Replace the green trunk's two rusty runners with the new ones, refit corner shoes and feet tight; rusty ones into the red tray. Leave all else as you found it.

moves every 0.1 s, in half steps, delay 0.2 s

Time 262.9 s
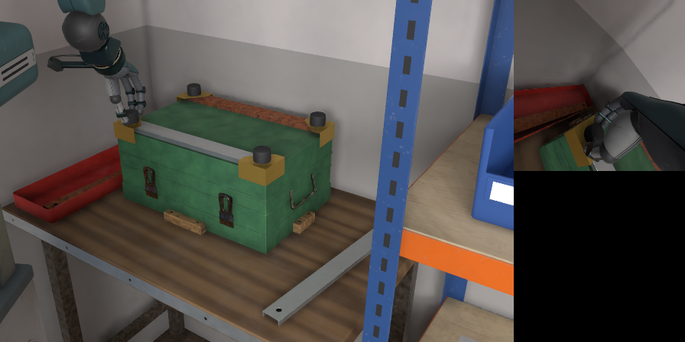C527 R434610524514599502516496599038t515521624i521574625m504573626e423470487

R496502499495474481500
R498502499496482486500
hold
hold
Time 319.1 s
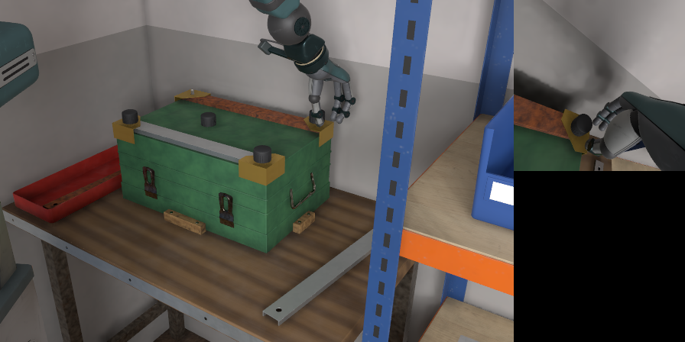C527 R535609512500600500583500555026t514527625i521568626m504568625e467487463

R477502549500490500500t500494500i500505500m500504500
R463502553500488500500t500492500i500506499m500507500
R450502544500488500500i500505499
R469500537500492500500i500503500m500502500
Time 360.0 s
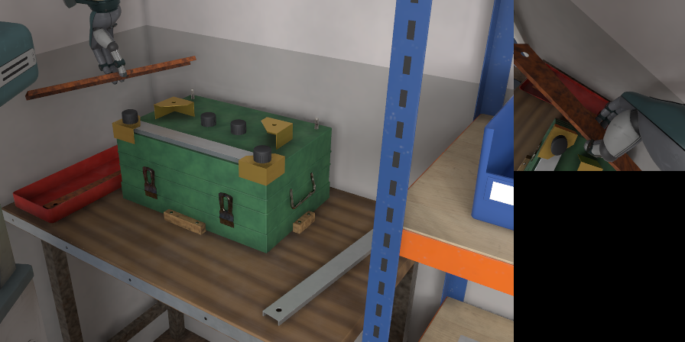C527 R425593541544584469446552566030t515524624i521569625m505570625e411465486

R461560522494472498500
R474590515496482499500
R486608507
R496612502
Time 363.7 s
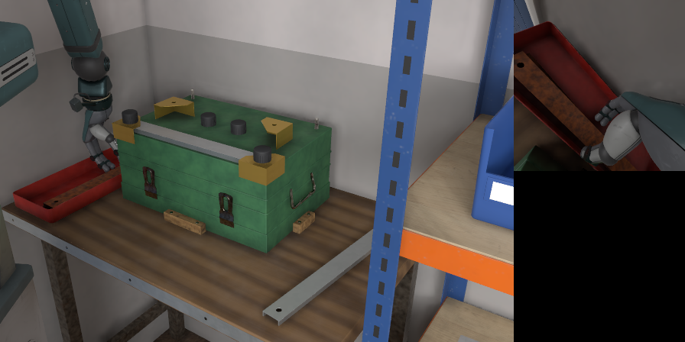C527 R416649546551583476434556550051t515514624i521580625m504580626e407512503

R500438500
R500438500
R502440501
R500448500
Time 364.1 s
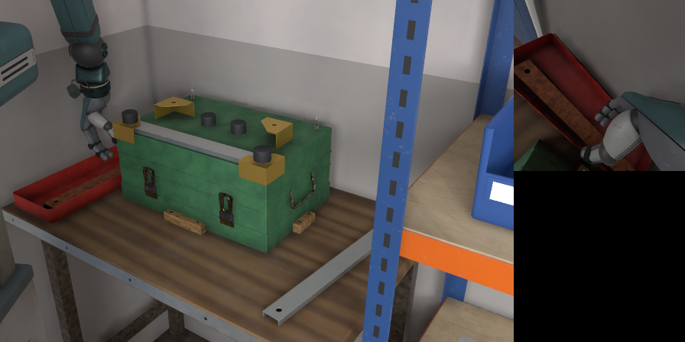C527 R416638546551583476434556551051t515514624i521580625m504579626e407502502

R500466500500500500500
hold
hold
hold
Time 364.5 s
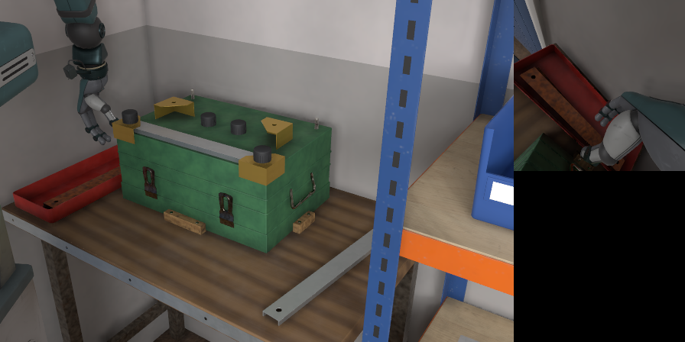C527 R416630546551583476434555550051t515514624i521580625m504579626e407495501

Ri500501500
Rt500494501i499508501m500490495
Rt500485501i497517501m500474480
Rt500478499i495522498m501468461
Rt500480498i495517497m502477458
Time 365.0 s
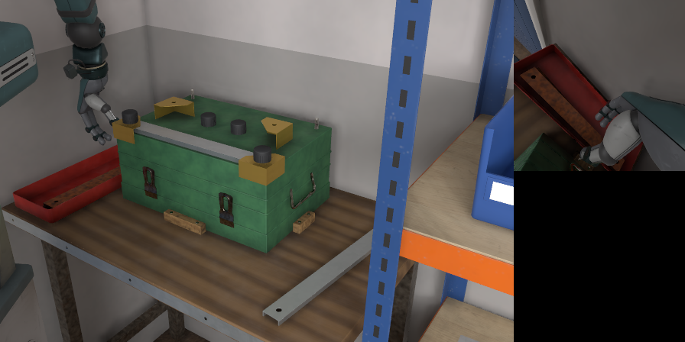C527 R416630546551583476434556550055t515507625i520589627m504566618e407496501

Rm501491471
hold
Rm500500495
hold
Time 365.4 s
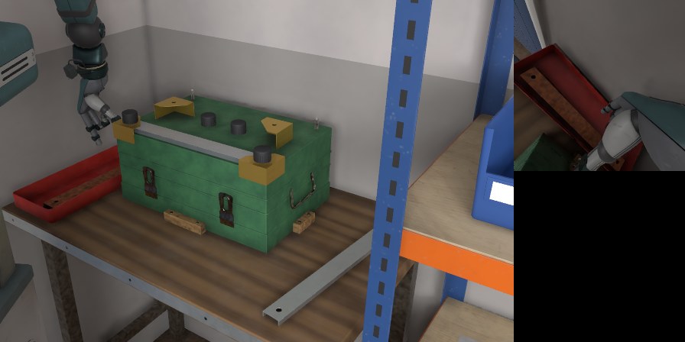C527 R416630546551583476434556550072t515488623i515606624m506544576e407496501

R500484500t500515502i500489502
R500456500t500517500
R501426498t500515497i500487499
R503402497500502500500t500510491i500489492
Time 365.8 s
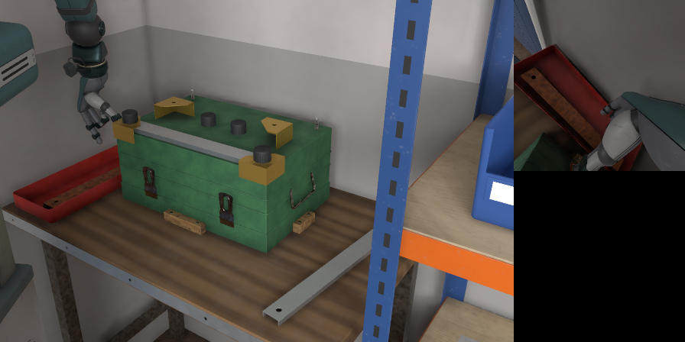C527 R416627546551583476434556550056t515499625i515597626m506544574e407492500

R511392491502508501500t501511484i500488487
R520392483504516501500t501510492i500491494
R532408472506524502500t500508499i501491497m500500498
R538432464506532502500t500501496i501497493m500499500
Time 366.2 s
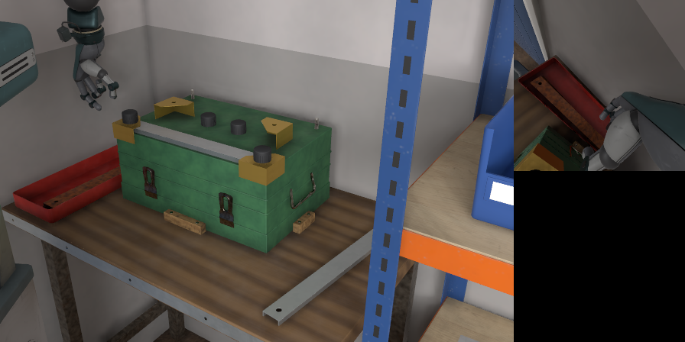C527 R418605544549583475437554555034t516514611i515581615m506544574e408474492

R543458461507536504500t499503497i500497498m500499500
R545476459510538503500t500510495i501492499m500500497
R546490458510538503500t499498501i499502500m500500501
R546498458510538503500t500502500i500496496m500500499
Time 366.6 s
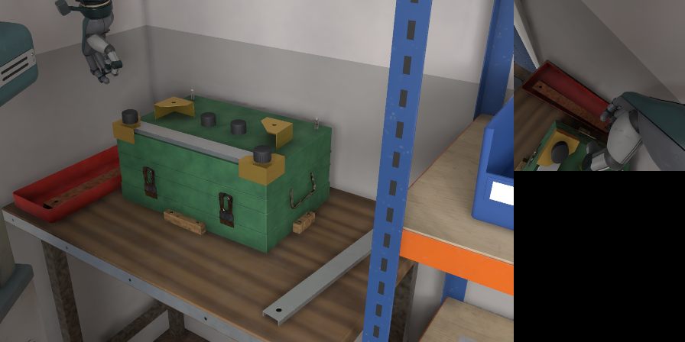C527 R426595536541586469452549572024t516520609i516575613m506543573e412463484

R543500461510538503500t500493498i499506495m500500502
R542500459510538503500t500500499i501500500m501500500
R542500459510536503500t500496498i500504498m500500502
R545500459510536503500m500500501
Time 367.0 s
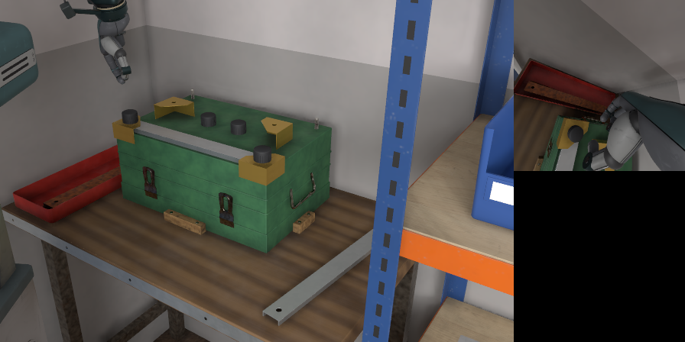C527 R434595528530589466473542587027t516518608i516576609m506543573e418459479

R545500459510536503500
R543500458510538503500
R542500459510538503500
R543498461510536503500
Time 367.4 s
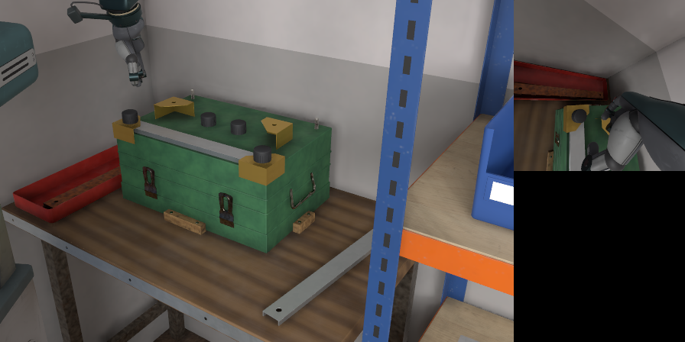C527 R443595519518592466496535594030t516516607i516578607m506543574e423456475

R543500461510536503500
R542500459510536503500
R542500459510536503500
R542500459512536502500
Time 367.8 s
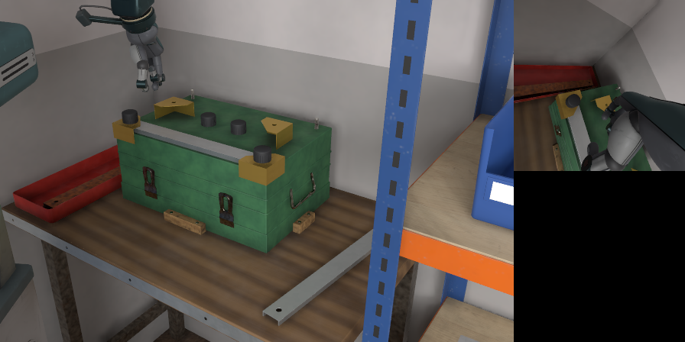C527 R450595512507595470521528594030t516516607i516578607m506543574e429455470

R542500459513536503500
R542500459513536503500
R542500459513536503500
R542500459513536503500
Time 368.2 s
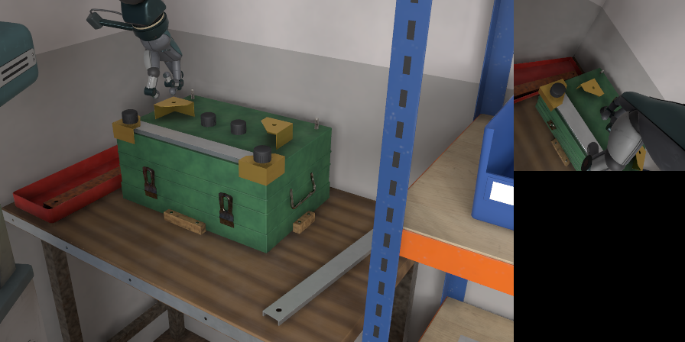C527 R458595504498598478545520587030t516516607i516578607m506543574e434454466

R540500458513536503500
R540500458513536503500
R540500458514536502500
R542500459514536502500
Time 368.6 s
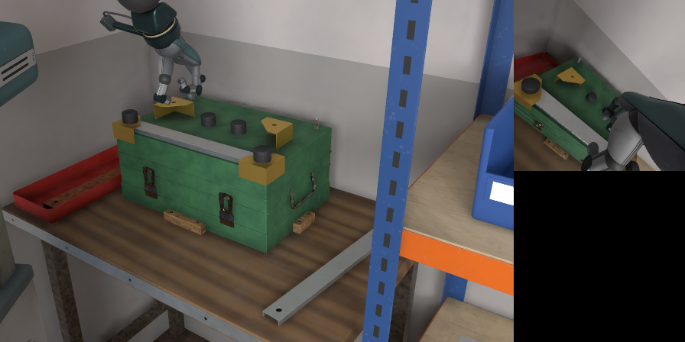C527 R466595496491599489566514574030t516516607i516578607m506543574e439454462

R542500459514536502500
R540502458514534502500
R540502458514534502500
R540500458516536500500
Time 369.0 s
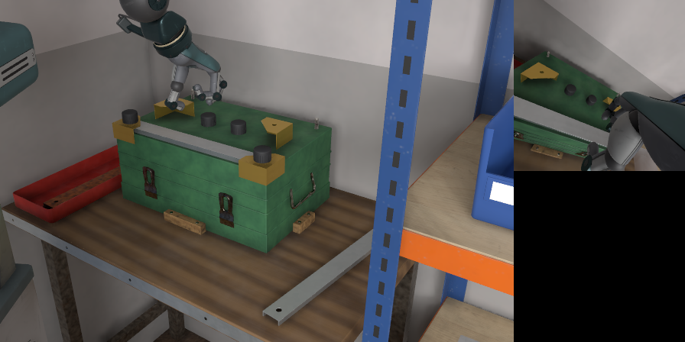C527 R474595489489599502583508556030t516516607i516578607m506543574e445455457

R542500457516536500500
R542500457516534500500
R543502458516534500500
R545506456517534499500
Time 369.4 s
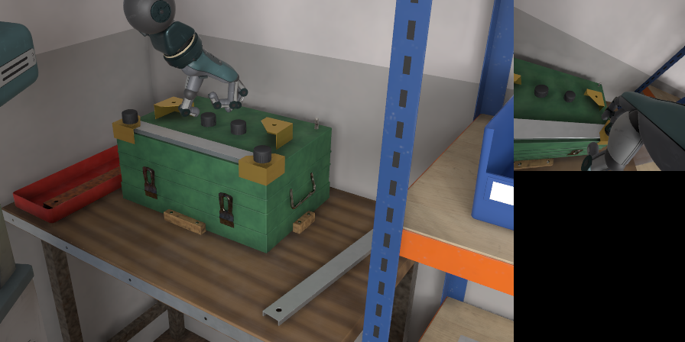C527 R483595481491598516594503533030t516516607i516578607m506543574e451456452

R544512454517534499500
R547522451517536499500
R551532449517536499500
R554546446515534497500
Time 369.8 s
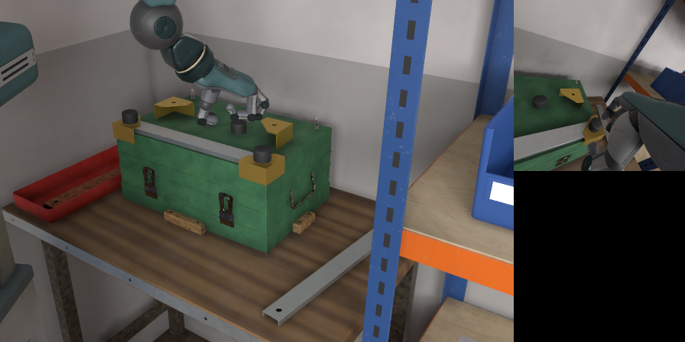C527 R492598473497595530600500509030t516516607i516578607m506543574e458461448

R556560443514534499500
R555574441513532497500
R553584443510528498500
R551590446508524496500
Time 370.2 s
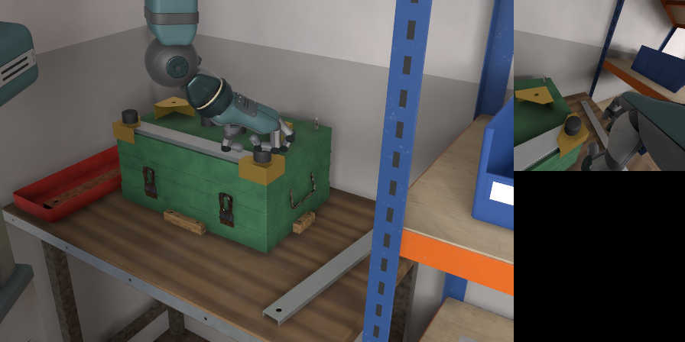C527 R503609463506592540599500484030t516516607i516578607m506543574e470474443

R549590447507522498500
R548592446505522497500
R547590448505520497500
R547588451505520497500
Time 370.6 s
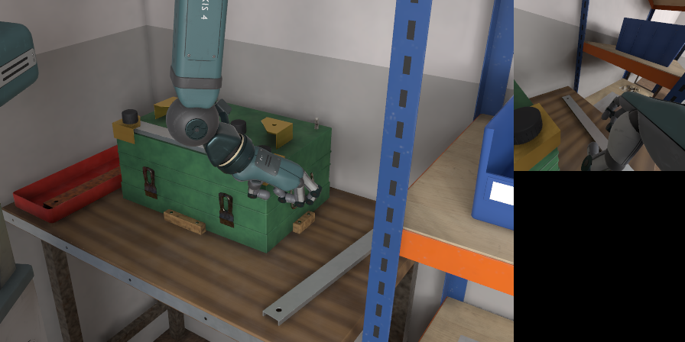C527 R514628452514589543595500468030t516516607i516578607m506543574e481495436

R542576457505518497500
R530558465504512498500
R518534476501508498500
R507514488
